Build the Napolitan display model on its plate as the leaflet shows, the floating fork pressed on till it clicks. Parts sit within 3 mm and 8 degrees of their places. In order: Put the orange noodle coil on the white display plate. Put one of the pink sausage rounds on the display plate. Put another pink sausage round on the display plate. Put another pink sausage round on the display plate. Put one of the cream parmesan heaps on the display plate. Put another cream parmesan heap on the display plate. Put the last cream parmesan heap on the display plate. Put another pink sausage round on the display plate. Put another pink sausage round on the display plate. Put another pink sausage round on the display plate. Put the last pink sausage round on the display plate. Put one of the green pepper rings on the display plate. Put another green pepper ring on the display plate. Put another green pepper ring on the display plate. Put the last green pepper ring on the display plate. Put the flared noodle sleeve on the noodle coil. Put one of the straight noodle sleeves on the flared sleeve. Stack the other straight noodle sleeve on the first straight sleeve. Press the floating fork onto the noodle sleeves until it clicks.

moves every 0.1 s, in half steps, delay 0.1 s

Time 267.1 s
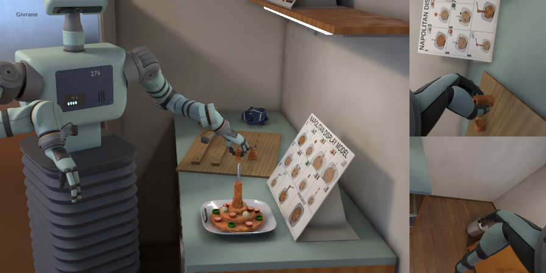C519 R413632539500600500559500419081t513490603i518589604m503590605e327595540 L528663694514588545405500531018t513476604i518444605m503445605e459624744

L491460424500536500500t500495499i499504499m500502499
L491458421499536501500e556492483
L491456415499534501500e563496476
L489456411497532500500
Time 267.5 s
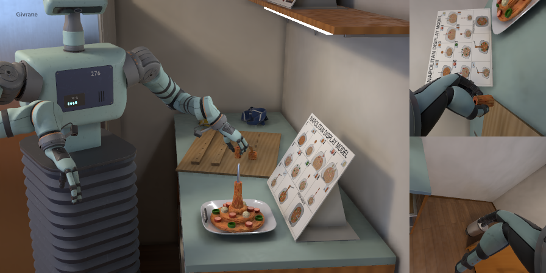C519 R413632539500600500559500419081t513490603i518589604m503590605e327595540 L526655677526588540417500555018t513476604i517445605m503446605e470623741

L489454408499532499500
L489454408500528500500
L490452407499524501500
L492452408499520501500
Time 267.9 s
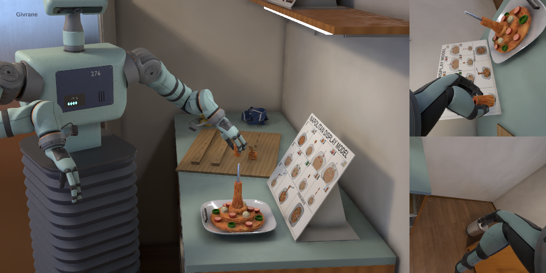C519 R413632539500600500559500419081t513490603i518589604m503590605e327595540 L524644654535588532433500574018t513476604i517445605m503446605e488626725

L491454410499516501500
L489454408499512501500
L490454407500510500500
L492458406499512499500
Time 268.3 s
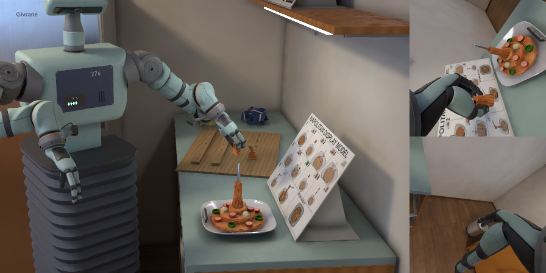C519 R413632539500600500559500419081t513490603i518589604m503590605e327595540 L523635635538588528441499581018t513476604i517445605m503446605e498628708

L495462405497514500500
L496470410499516501500
L498478414500518500500
L500486426497516500500
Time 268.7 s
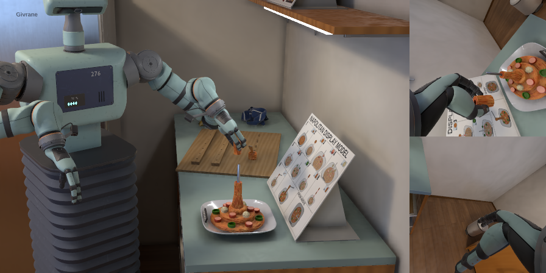C519 R413632539500600500559500419081t513490603i518589604m503590605e327595540 L522627611541588524451499587018t513476604i517445605m503446605e506625681

L500490443497514500500
L500494462497512500500
L500498476497508500500
L501498490
